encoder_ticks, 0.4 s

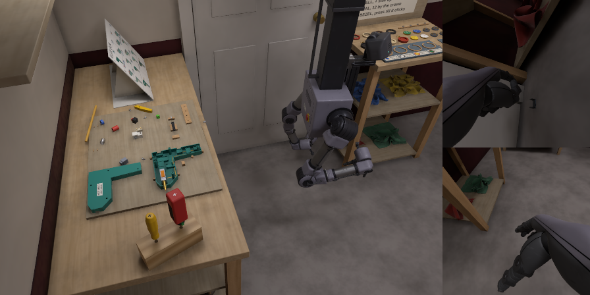R joints -29 1 136 -157 91 -165, 222 -64 343, -37 44 -82, 92 6 -39, 96, tips 15 -12 123, 26 105 124, 5 106 125, -16 106 122, -40 102 103. L joints -31 10 53 -96 -50 122, 103 470 56, -11 60 -79, -77 -55 -31, 0, tips 33 -78 95, 26 -110 121, 5 -40 64, -11 -38 59, -27 -36 55. Torso joints 24. Base. Camera -509 -1487 1846, -2 73 -68, 100 -1 -4
1720,2063,3599,266,3081,169,96,15,-12,123,26,105,124,5,106,125,-16,106,122,-40,102,103,1691,2163,2648,954,1475,3440,0,33,-78,95,26,-110,121,5,-40,64,-11,-38,59,-27,-36,55,24,0,0,2048

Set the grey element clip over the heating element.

1720,2067,3599,269,3080,172,96,15,-12,123,26,105,124,5,106,125,-16,106,122,-40,102,103,1713,2207,2589,833,1526,3366,0,33,-78,94,26,-109,122,5,-40,64,-11,-38,59,-27,-36,55,24,0,0,2048
